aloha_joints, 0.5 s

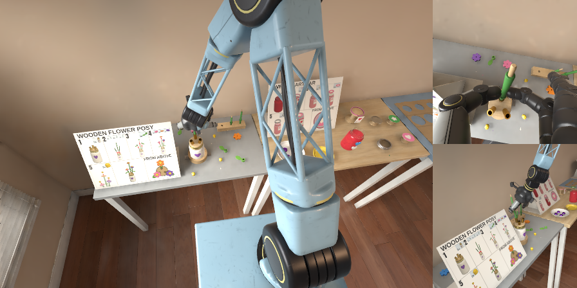R joints -7 35 18 127 49 -23 48, 677 212 217, 55 7 -83, 16 -99 3, 7, tips 0 -18 157, 30 95 176, 0 12 160, -30 101 174. Torso joints 659. Base. Camera 12 194 980, 57 -8 -82, -13 -99 0
[-0.124, 0.615, 0.315, 2.225, 0.847, -0.398, 0.832, 0.04, 0.000, -0.018, 0.157, 0.030, 0.095, 0.176, 0.000, 0.012, 0.160, -0.030, 0.101, 0.174, 0.659, 0.000, 0.000, 0.000]

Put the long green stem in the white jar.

[-0.124, 0.616, 0.315, 2.225, 0.846, -0.400, 0.833, 0.18, 0.000, -0.026, 0.158, 0.030, 0.119, 0.162, 0.000, 0.023, 0.159, -0.030, 0.118, 0.163, 0.659, 0.000, 0.000, 0.000]
